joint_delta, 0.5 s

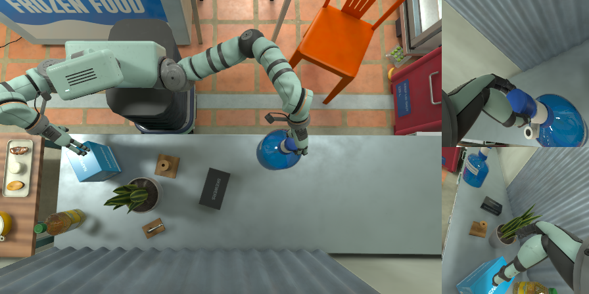R joints 133 74 -52 120 145 -102 74, 399 -80 1099, 0 0 -100, 70 71 0, 81, tips 13 -10 103, 18 89 104, 4 90 105. L joints 89 133 -54 81 135 -92 38, 403 637 1073, 2 -2 -100, -88 -48 0, 44, tips 12 -10 104, 18 -66 105, 3 -67 105. Torso joints 90. Base. Camera 520 406 1941, -12 -1 -99, -1 100 -1

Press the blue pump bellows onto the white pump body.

R502494498495499498501500t500500500m500500500 L508508462521492537487485t504466491i499522495m501513497 T499 B500500500
